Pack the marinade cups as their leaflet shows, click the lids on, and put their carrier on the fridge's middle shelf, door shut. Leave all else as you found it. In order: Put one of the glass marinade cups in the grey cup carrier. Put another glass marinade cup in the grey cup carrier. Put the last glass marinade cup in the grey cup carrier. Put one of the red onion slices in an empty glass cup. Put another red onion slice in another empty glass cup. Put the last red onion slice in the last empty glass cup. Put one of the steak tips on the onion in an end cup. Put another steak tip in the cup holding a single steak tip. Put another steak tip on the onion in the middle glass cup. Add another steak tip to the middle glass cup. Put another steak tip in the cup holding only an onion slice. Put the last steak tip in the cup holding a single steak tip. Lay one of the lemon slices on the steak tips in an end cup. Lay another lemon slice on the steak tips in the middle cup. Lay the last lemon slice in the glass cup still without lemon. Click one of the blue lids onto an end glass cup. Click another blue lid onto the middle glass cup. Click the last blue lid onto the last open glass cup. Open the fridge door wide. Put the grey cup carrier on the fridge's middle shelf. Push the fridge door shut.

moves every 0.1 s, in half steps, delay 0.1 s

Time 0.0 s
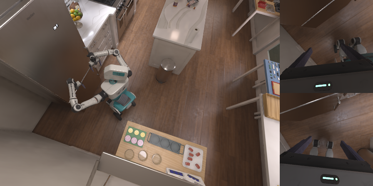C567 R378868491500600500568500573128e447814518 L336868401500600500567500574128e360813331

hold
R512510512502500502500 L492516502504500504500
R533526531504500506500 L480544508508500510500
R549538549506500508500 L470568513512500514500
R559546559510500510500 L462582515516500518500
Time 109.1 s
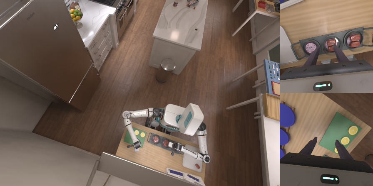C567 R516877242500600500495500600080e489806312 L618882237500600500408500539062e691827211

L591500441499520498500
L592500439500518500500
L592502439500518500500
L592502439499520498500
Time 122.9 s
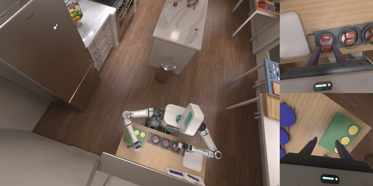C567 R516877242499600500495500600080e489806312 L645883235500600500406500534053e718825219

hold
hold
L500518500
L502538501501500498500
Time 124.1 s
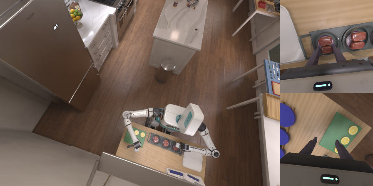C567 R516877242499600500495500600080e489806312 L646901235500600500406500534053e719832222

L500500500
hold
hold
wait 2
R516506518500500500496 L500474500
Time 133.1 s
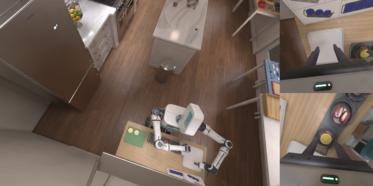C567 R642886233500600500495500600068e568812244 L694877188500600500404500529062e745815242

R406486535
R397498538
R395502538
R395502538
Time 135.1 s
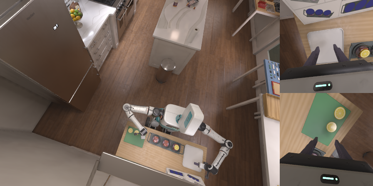C567 R532883273501600499495501600076e490809336 L693877189500600501404500529062e745813242

R455554516
R477534507
hold
hold
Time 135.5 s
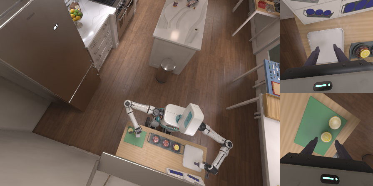C567 R521894277501600500495500600076e492810344 L693877188500600500404500529062e745813242

hold
hold
R499528498
R499556498
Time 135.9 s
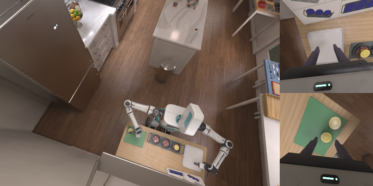C567 R521894276500600500495500600076e492810344 L693877188500600500404500529062e745813242

R499560498
R500546500
R500526500
hold
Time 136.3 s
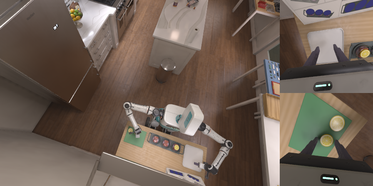C567 R521905276500600500495500600076e491811340 L693877188500600500404500529062e745813242

hold
R500500500500500500478
hold
hold
hold
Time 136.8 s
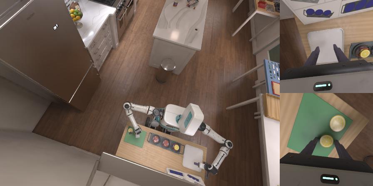C567 R521906276500600500495500600076e491811340 L693877188500600500404500529062e745813242

hold
hold
R500494500
R500472500
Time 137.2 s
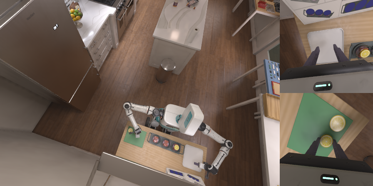C567 R521906276500600500495500600056e491811340 L693877188500600500404500529062e745813242

R503446497
R514432492
R527428486
R549440475
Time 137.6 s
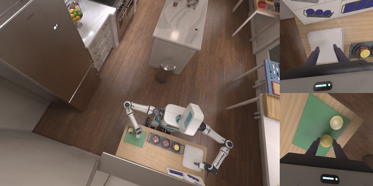C567 R522896275500600500495500600056e491810342 L693877189500600500404500529062e745813242

R566456463
R578476453e485496390
R585492451e493492373
R590498452
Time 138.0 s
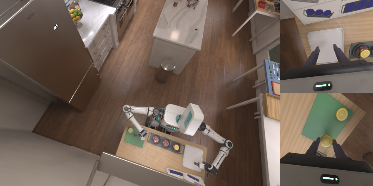C567 R535886268500600500495500600056e489810326 L693877188500600500404500529062e745813242

R590500454
R594500457
R595500461
R596500465e549502387
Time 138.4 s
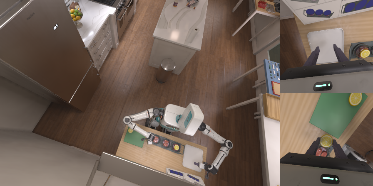C567 R555886258499600500495500600056e492810297 L693877189500600500404500529062e745813242

R596500466e561500392
R598500470e570502399
R599498474
R599498480
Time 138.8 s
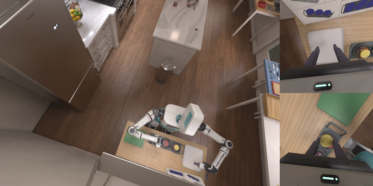C567 R577886250499600500495500600056e506810272 L693877188500600500404500529062e745813242

R599500482
R602500484
R600500484
R584500487
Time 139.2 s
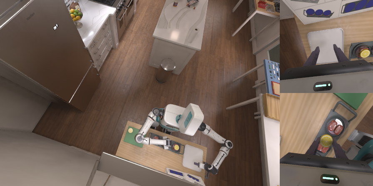C567 R599886246499600500495500600056e525812256 L693877188500600500404500529062e745813242

R564500489
R534500494
R510500497
hold
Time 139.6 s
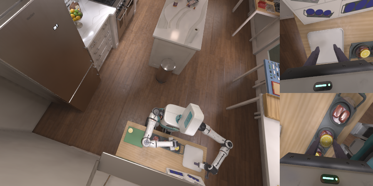C567 R613886244499600500495500600056e538813249 L694877188500600500404500529062e745813242

hold
hold
R502516499
R502534499
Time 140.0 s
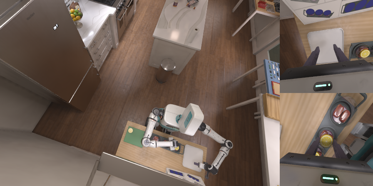C567 R613886244500600500495500600056e538813249 L693877188500600500404500529062e745813242

R502540499
R502536499
R500530500
R500522500500500500512
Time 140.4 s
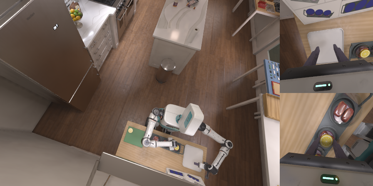C567 R613893244500600500495500600056e539817249 L693877188500600500404500529062e745813242

R500512500
hold
hold
hold
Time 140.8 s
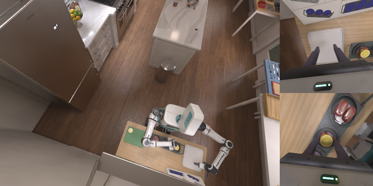C567 R613897244500600500495500600068e539819249 L693877188500600500404500529062e745813242

hold
R498470501
R494440502502500499508
R476430503
R450436509
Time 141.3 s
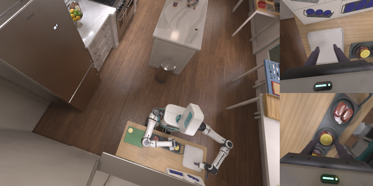C567 R613890244500600500495500600076e538815249 L693877188500600500404500529062e745813242

R421460516
R400486520e406480554
R391500521
R389502521
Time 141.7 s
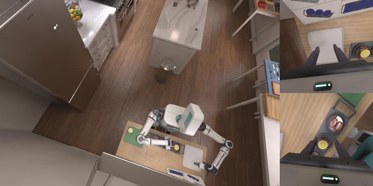C567 R597881247501600500495500600076e522809257 L693877188500600501404500529062e745813242

R390502523
R393500526
R394500528
R393500533
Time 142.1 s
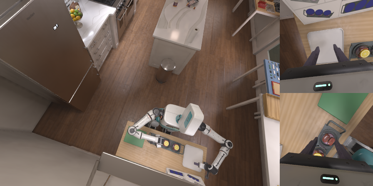C567 R576881251501600500495500600076e502809278 L693877188500600501404500529062e745813242

R394502536
R397502538
R398500542
R399500545
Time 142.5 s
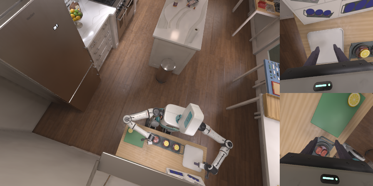C567 R550881259501600500495500600076e490809306 L693877189500600501404500529062e745813242

R400500549
R401500551
R401500553
R403506552
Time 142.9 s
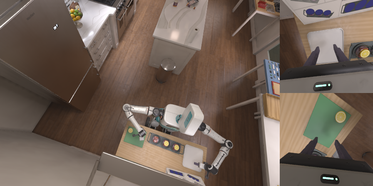C567 R527881270501600500495500600076e490809335 L693877189500600501404500529062e745813242

R408524547e529504583 Le498500501
R414542541e525506561
R435554528
R458556519501500502500
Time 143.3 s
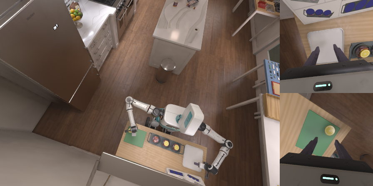C567 R507886280501600500495500600076e496810354 L693877189500600501404500529062e745813242

R478534509
hold
R500500500
hold
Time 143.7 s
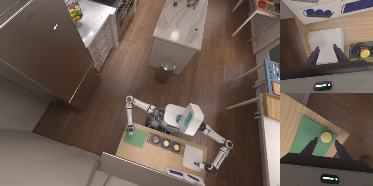C567 R501894283501600501495499600076e497809356 L693877189500600500404500529062e745813242

hold
R499528498
R499554496498500501500
R497558497
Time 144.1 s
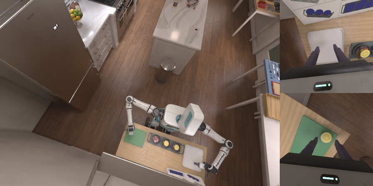C567 R501896283500600501495499600076e496809355 L693877189500600500404500529062e745813242

R498546501
R500526500
hold
hold
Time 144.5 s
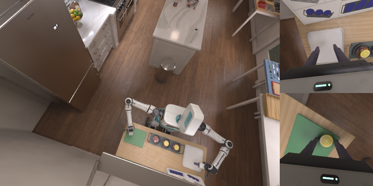C567 R501906283500600500495500600076e495809352 L693877188500600500404500529062e745813242

R500498500500500500478
hold
hold
hold
hold
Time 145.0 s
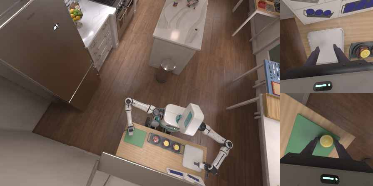C567 R501906283500600500495500600065e495809352 L693877188500600500404500529062e745813242

hold
R502496499
R502474499
R504448499
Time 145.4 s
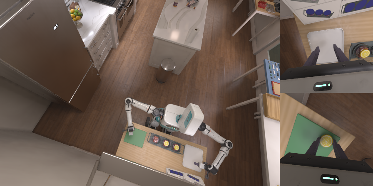C567 R501906283500600500495500600056e495809352 L693877188500600500404500529062e745813242

R512432492
R526428484e502506501
R546440473e492508480
R564456464
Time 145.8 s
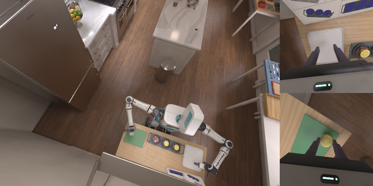C567 R504892281500600500495500600056e496809354 L693877189500600500404500529062e745814242

R578474453
R585490451
R588498452
R589500454
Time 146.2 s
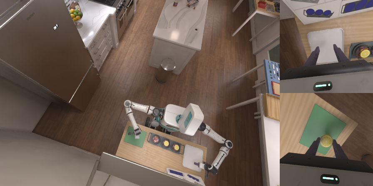C567 R520886272499600500495500600056e491810340 L693877188500600500404500529062e745814242

R592500459e488498393
R596500465e498496390
R597500468e507498387
R597502475
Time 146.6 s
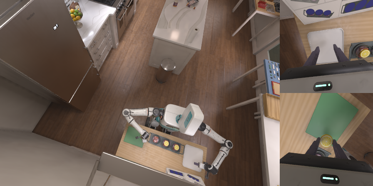C567 R540886262499600500495500600056e489809316 L693877188500600500404500529062e745813242

R599500480
R600500484
R600500486
R597500487e558502397
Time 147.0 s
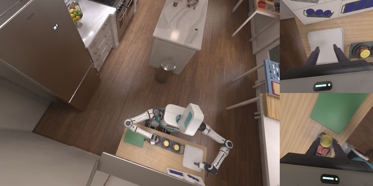C567 R562886258499600500495500600056e495811290 L693877189500600500404500529062e745814242

R583500490
R564500491
R536500495
hold
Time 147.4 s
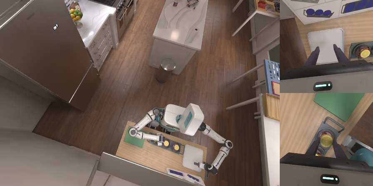C567 R579886256499600500495500600056e507811271 L694877188500600500404500529062e745813242

hold
hold
hold
R500516500
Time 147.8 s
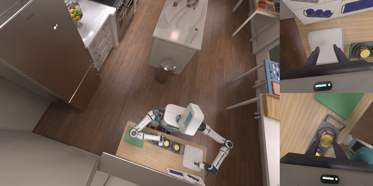C567 R581886255500600500495500600056e508812270 L693877189500600500404500529062e745813242

R499534502
R498540501
R500536500
R500530500
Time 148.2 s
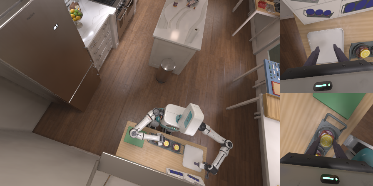C567 R581892255500600500495500600056e508815270 L693877188500600500404500529062e745813242

R500522500500500500512
R500512500
hold
hold
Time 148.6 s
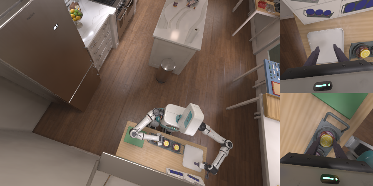C567 R581897256500600500495500600059e508818270 L693877188500600500404500529062e745813242

hold
hold
R500470500
R499440496499502498540
R497434478501510496540
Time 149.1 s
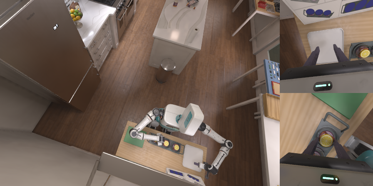C567 R581894255500600500495500600068e508817270 L693877188500600501404500529062e745813242

R494442454500518492540
R492466433497526490540e487478512
R491488423497532489540
R492498419496534487533
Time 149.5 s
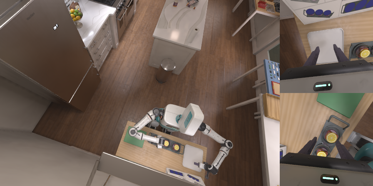C567 R580882246505600498508501600095e506810272 L693877188500600500404500529062e745813242

R491500417496536487500
R491500415496536487500
R491500415494534487500
R490500417494534487500
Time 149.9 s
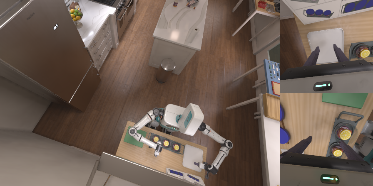C567 R578882228514599494534501594128e505812273 L693877189500600500404500529062e745813242

R491498417494534487500
R490498413493534490500
R488500412491534490500
R487500410489534491500
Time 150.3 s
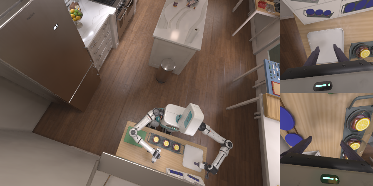C567 R577882212520597487555500584128e507815271 L693877189500600500404500529062e745813242

R487498410487534491500e516500483
R487498408488534493500
R485498408488534493500
R487498410487534491500
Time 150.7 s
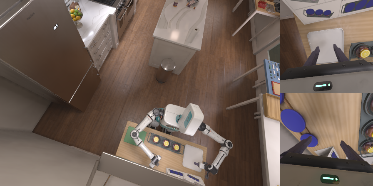C567 R573882189521594473577501564128e512815266 L693877189500600500404500529062e745814242

R487500408487536491500
R484512405488534493500
R484528407488530495500
R488542426491524497500
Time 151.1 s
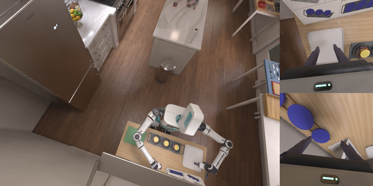C567 R570883169518590460591500542128e519818260 L693877189500600500404500529062e745814242

R493546448493514498500
R496530472496506499500
R500510492
hold
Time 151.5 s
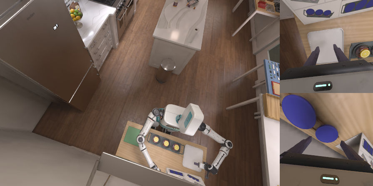C567 R568891157515588455595500531128e527823256 L693877188500600500404500529062e745814242

hold
hold
R502522499
R502544501
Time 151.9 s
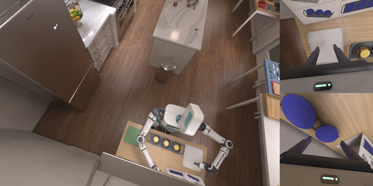C567 R568891157515588454595500531128e526823256 L693877188500600500404500529062e745814242

R502550501
R502544499
R505532490
R507522481
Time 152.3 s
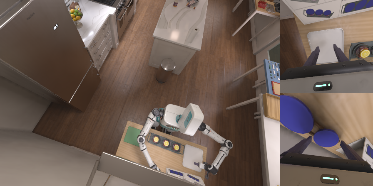C567 R569900157515588454595500531128e529828256 L693877188500600500404500529062e745814242

R507514475
R508510477
hold
R501502498
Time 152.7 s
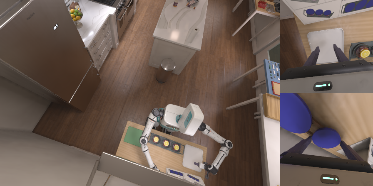C567 R570904152515588454595500531128e535830253 L693877188500600500404500529062e745814242

hold
R500500500500502500475
hold
hold
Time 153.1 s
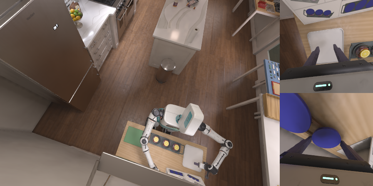C567 R570904152515588454595500530128e536830253 L693877188500600500404500529062e745814242

hold
R500496500
R500472500500498500500
R501444504
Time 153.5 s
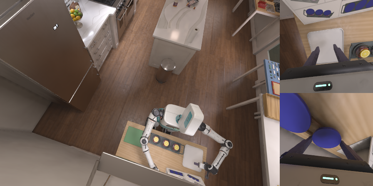C567 R570904152515588454595500530124e536830253 L693877188500600500404500529062e745814242

R510426514500496500500
R520424525500492500500
R534436544502486499500
R546452563502480499500
